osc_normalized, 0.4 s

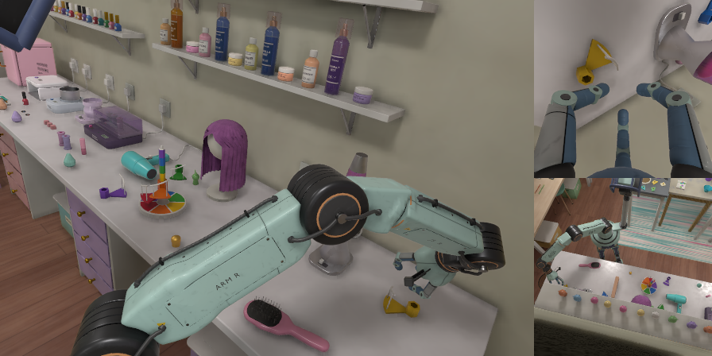R 424 -503 123, 54 19 -82, 78 25 57, 45, tips 0 -31 146, 26 16 147, -26 16 147. Base. Camera -322 -245 693, 87 17 -46, 25 -96 12

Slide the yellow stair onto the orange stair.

[-0.051, -0.203, -0.161, -0.055, 0.123, 0.165, 0.36, 0.000, 0.000, 0.000, 0.000, 0.000, 0.000, 0.000, 0.000, 0.000, 0.000, 0.000, 0.000]
